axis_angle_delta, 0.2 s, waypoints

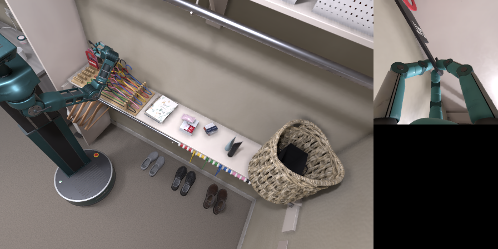R -142 529 1350, -98 -8 -18, -8 -66 75, 9, tips 0 -14 150, 8 5 153, -13 8 152. Base. Camera 1001 -37 2320, -28 48 -83, 74 66 14

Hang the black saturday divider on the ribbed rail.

position: 5.3 0.2 2.2; rotation: 0.51 0.82 -0.25 3.9; gripper: 0.0; thumb: 0.0 0.5 -0.2; index: -1.3 -0.7 -0.8; middle: 0.5 -0.3 -0.3
base: 0.0 0.0 0.0
